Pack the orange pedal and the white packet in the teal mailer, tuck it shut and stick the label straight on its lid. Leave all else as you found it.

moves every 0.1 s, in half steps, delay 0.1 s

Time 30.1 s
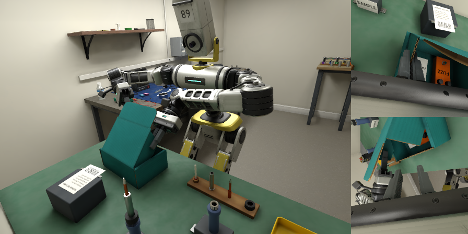C523 R449580444543563435470577556030e416562548 L473593397449558437420495560002e555551385

R511474522500490438500
R508472518499490436500
R493470508499490436500
R480472491500490438500
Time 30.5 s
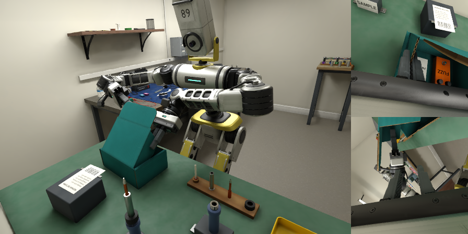C523 R451574448571535439505584554030e418566553 L473593397449558437420495560002e555551385

R468482466500490438500
R467492447500490438500
R480496441500492447500
R499496444499494461500
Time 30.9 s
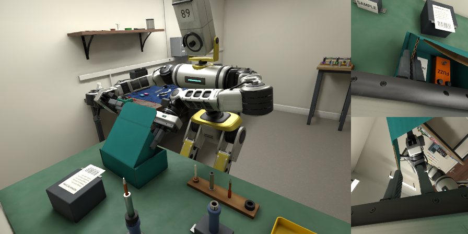C523 R444570440583499445538574556030e417575542 L473593397449558437420495560002e555551385

R519494458500498479500
R530496471
R521498487500500500500
hold
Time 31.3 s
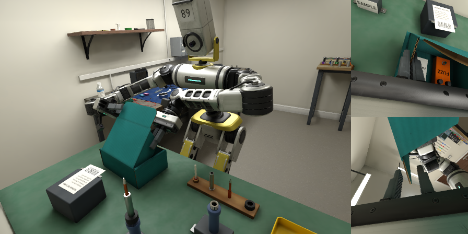C523 R448569432584488447546568556030e418581532 L473593397449558437420495560002e555551385

hold
hold
R500498500
R500498500500500500470 L502498501497498501540
R500500500 L513486514497498501540
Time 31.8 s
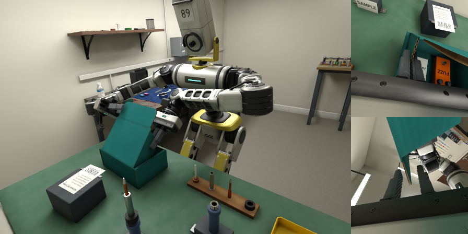C523 R449569432584487447546568557030e418581531 L473593397449558437420495560005e555551385

R500502500499500502500 L521474532498502499540
R503506504491500509500 L520458550499510493539
R504510505479500518500 L516448562501520487500
R505514507469500526500 L514444570500528484500e494450510
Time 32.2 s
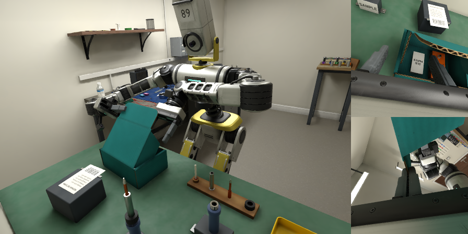C523 R449569432584488447544573552002e418582532 L477586405448559439423497564081e554548385

R507518508463498534500 L510442572501534482500
R505520507459498537500 L505440574503538479500
R504520505457500536500 L501440572502540476500
R503520504457500536500 L494442561502544476500
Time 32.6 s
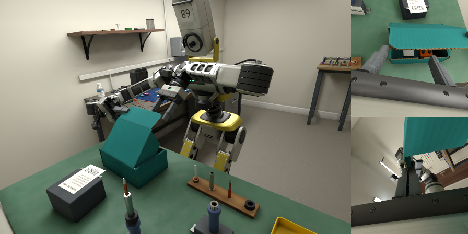C523 R450573434586493450524593528002e419584531 L479573421443568454442507581081e553537388

R503520502456500537500 L487448548501546473500
R500520500456500537500 L480464528502548471500
R500520500457500536500 L473478512502548471500
R497520496457500536500 L467494493501548473500
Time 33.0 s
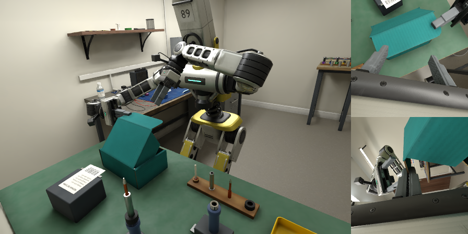C523 R451577434587501451497600497002e420586531 L476563430445580475477515596081e552531390

R497520496457500536500 L463506484501550473500
R497520494457500536500e503504499 L464518475501550473500
R495518493457500536500 L465526469501550473500
R493516492457500536500 L463532463501550473500
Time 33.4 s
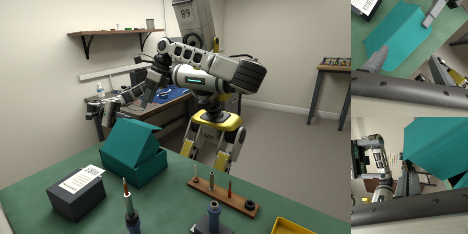C523 R450582433586508450472590466002e421588530 L468565426457590494516514598081e549535390

R491516491458500534500 L462536461501550473500
R493512492466500529500 L464540462501548473500
R495508493475500520500 L469542465502542476500
R496504495484500512500 L475548470501532482500
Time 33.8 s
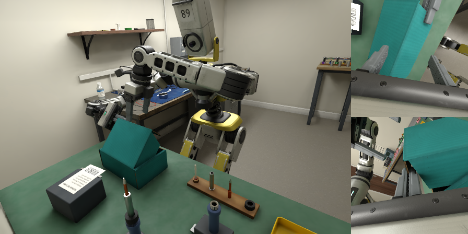C523 R448585432584513447454569444002e422590530 L460573418478597508552505585081e540540392

L485552478500522488500
L492548489497512496500
L497540496
L500524500
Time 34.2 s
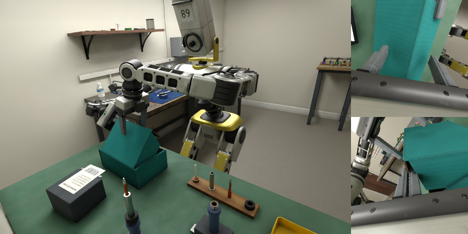C523 R448585431583514446451564441002e422590529 L457583414486598511564501577081e534545394

hold
L500500500500500500500
hold
R500500500500502500510 L500498500500500500484
R500500500500502500507
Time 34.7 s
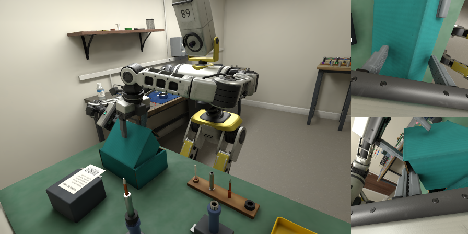C523 R448585431583514446451565441002e422590529 L457586414486598510564501577081e534547394

hold
hold
R497500501
R483496514 L498504499
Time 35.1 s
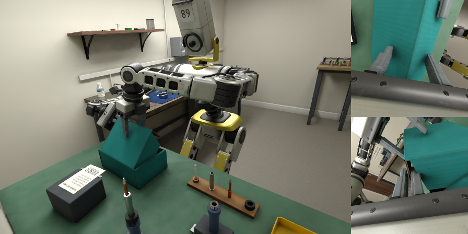C523 R448585431583514446451565441007e422590530 L457585414486598510564501577066e534546394

R465492526
R455490532
R455490532
R470494520 L499504497
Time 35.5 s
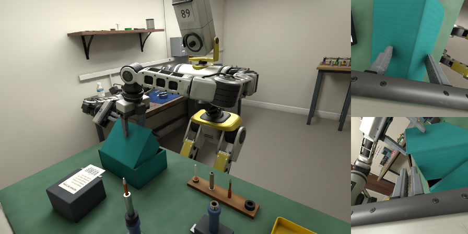C523 R441583437583514445451564441007e421589533 L457585414486598510564501577066e534546394

hold
hold
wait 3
R499502497
hold
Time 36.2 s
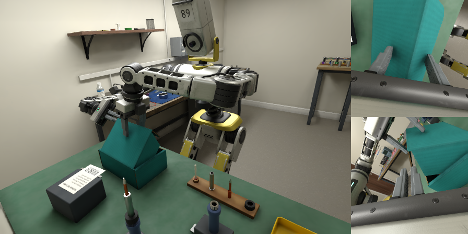C523 R438583439583514446451565441007e421588534 L457585414486598511564501577066e534547394

hold
hold
L497504496500500500490
L497504496500500500490
L498504499500500500490
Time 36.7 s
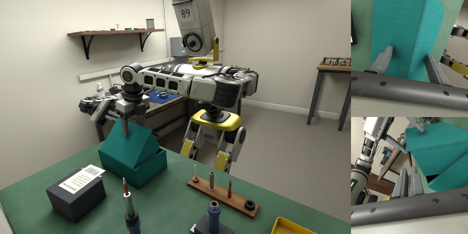C523 R438583438583514446451565441007e421588534 L457585414486598511564501577058e534547394

L500504500500500500490
L500502500500500500490
L500502500500500500490
L502502501501500498490
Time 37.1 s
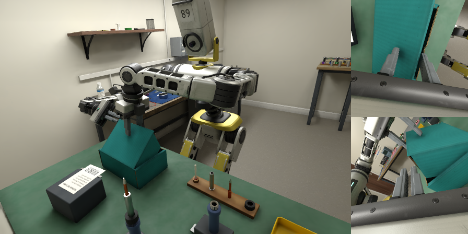C523 R438583438583514446451565441007e421588534 L457585414486598510564501577041e534547394

hold
hold
hold
L501502503500500500497
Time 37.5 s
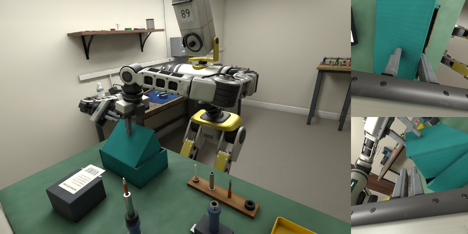C523 R438583438583514446451565441007e421588534 L457585414486598510564501577033e534547394

hold
hold
L504508505496500503500
L507514508491500509500
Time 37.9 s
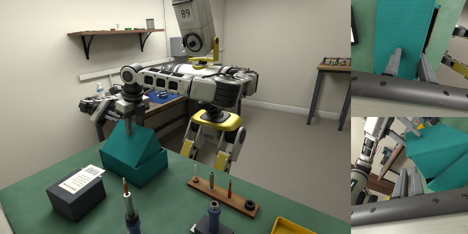C523 R438583438583514446451565441007e421588534 L457585414485598509564503577033e534546394

L508522511484500512500
L509528512481500514500
L509532512479500518500
L509532512479500518500
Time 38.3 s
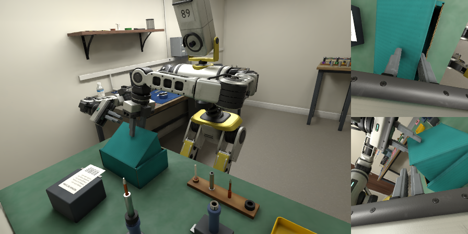C523 R438583438583514446451565441007e421588534 L459589416474596495562521575033e538547392

L507528508483500514500
L504520505491502509500
L503512504
L501508503500500500500
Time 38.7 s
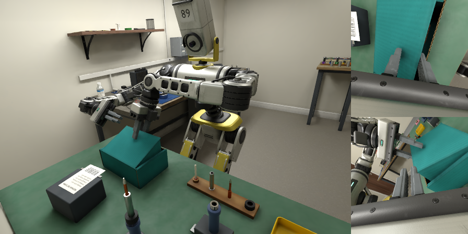C523 R438583438583514446451565441007e421588534 L460594417464592484559536572033e541548390

hold
hold
R497502485493496512540 L511510513504500497513
R494502469484492528540 L520516522
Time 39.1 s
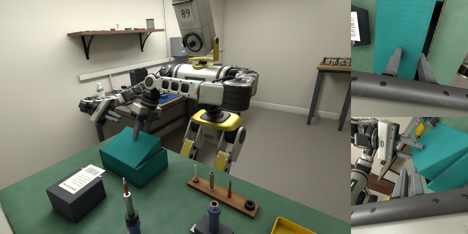C523 R438583438583514446450564441007e421588534 L460594418464592483559537572033e542548390

R493502455479490538540 L524520527
R491504447474488547521 L522522526
R488504443472488551500 L516528520
R489504441473488552500 L508532511
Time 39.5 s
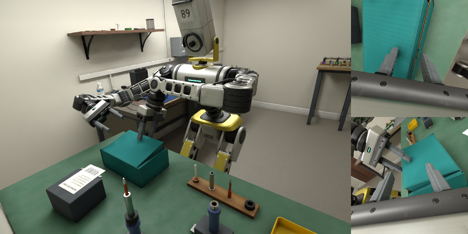C523 R436584428580531449441535427064e420585522 L464598423464592484560536572046e542550389

R488506440473488552500 L503530504
R488508439471488552500 L502524501
R488510439471488552500 L502520501
R488512439472488551500 L500520500
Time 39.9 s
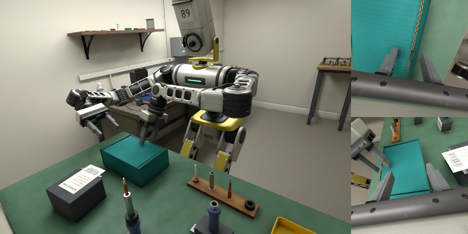C523 R434585414569549448442494418064e420579509 L465604424464592484560536572046e542553389

R489510446472488551500 L500518500
R489512455472488551500
R488510464472488551500
R490508469473488552500
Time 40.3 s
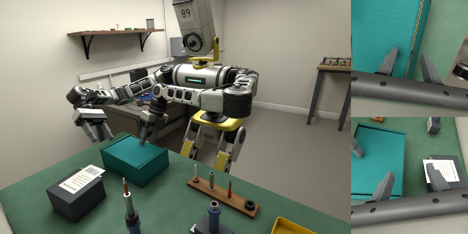C523 R432587403553561441460457419064e422576502 L465604424463591483559537572046e542553389

R490506474473488552500
R489506478472488551500
R491506479472488551500
R491506479473488549500
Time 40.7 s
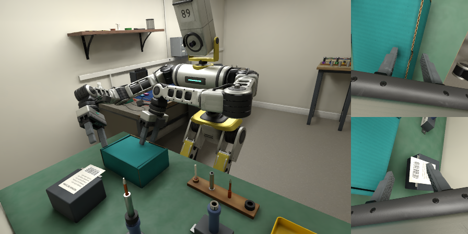C523 R430589398533565432490431429064e421576503 L465604424463591483559537572046e542553389

R492504482478490540500
R493502487483494530500
R497502494491496516500
R499502497
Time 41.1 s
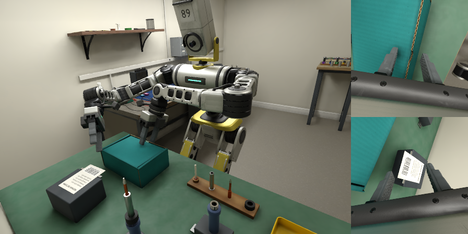C523 R429589395520562424516421440064e421577505 L465604424463591483559537572046e542553389

hold
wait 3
R497502498
hold
hold
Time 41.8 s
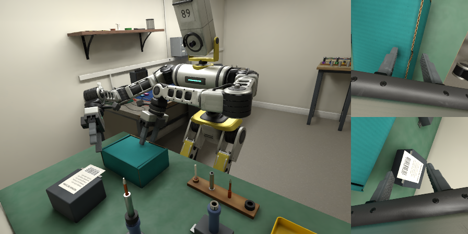C523 R428589395520562424516421441064e421577505 L465604424463591483559537572046e542553389

hold
R501504494500518500500 L506492494
R502510488500536500500 L512466482507502495500
R504512484500550500500 L521448454515502497500
R506512481500558500500 L530446430521502496500
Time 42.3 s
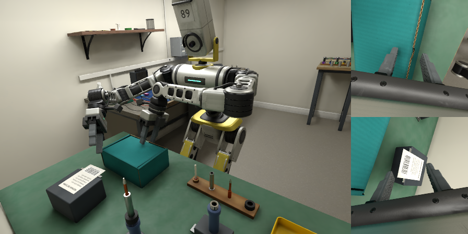C523 R428590393510562422508421439064e421578505 L466601422465592485560535572045e544552388

R507512479500564500500 L533452416526502494500
R506512481498564499500 L533456413526502494500
R498516478498556499500 L534458411526502494500
R492524473498542499500 L533460416526502494500
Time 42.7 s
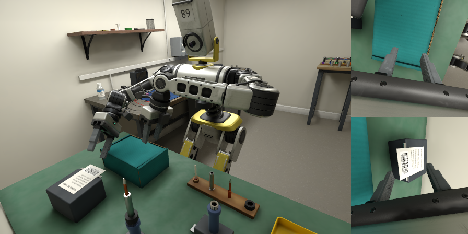C523 R430593389475562426481421441064e425579497 L473590405468595502562519576045e559551384

R485530469500524500500 L528466429521502496500
R484528471 L520476447515502497500
R489516482 L511486472
L502496492503500499500
